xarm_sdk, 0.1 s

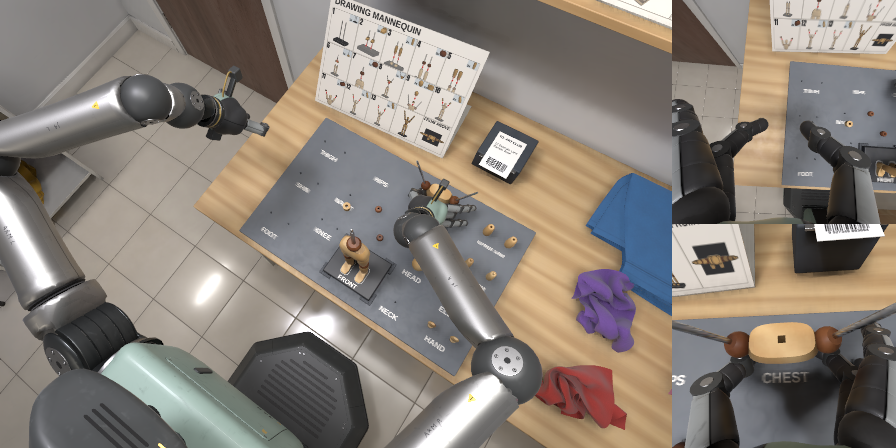R 742 -85 41, 70 1 -71, 2 -100 0, 53, tips 0 -36 145, 23 89 139, 0 35 147, -23 90 139. L 595 338 265, 50 0 -87, -1 -100 0, 36, tips 0 28 145, 23 -100 131, 0 -26 147, -23 -102 129. Base. Camera 304 -163 1049, 22 25 -94, 55 -83 -9
right.set_servo_cartesian([741.9, -84.9, 41.0, 179.9, -44.6, 1.2])
right.set_gripper_position(358)
right.move_thumb(0.0, -36.4, 144.8)
right.move_index(23.0, 88.7, 139.5)
right.move_middle(0.0, 34.5, 146.5)
right.move_ring(-23.0, 89.8, 139.4)
left.set_servo_cartesian([594.8, 337.8, 265.2, -180.0, -29.9, -0.4])
left.set_gripper_position(246)
left.move_thumb(0.0, 28.0, 144.7)
left.move_index(23.0, -100.1, 131.4)
left.move_middle(0.0, -26.1, 146.5)
left.move_ring(-23.0, -102.3, 129.3)
base.move(0.0, 0.0, 0.0)

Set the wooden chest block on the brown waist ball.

right.set_servo_cartesian([741.9, -85.0, 45.0, 179.9, -44.6, 1.2])
right.set_gripper_position(261)
right.move_thumb(0.0, -20.8, 141.9)
right.move_index(23.0, 81.8, 143.4)
right.move_middle(0.0, 10.7, 140.7)
right.move_ring(-23.0, 87.9, 140.4)
left.set_servo_cartesian([594.7, 337.7, 265.3, -180.0, -29.9, -0.4])
left.set_gripper_position(244)
left.move_thumb(0.0, 27.9, 144.6)
left.move_index(23.0, -103.5, 128.1)
left.move_middle(0.0, -25.9, 146.5)
left.move_ring(-23.0, -102.3, 129.4)
base.move(0.2, 0.0, 0.0)
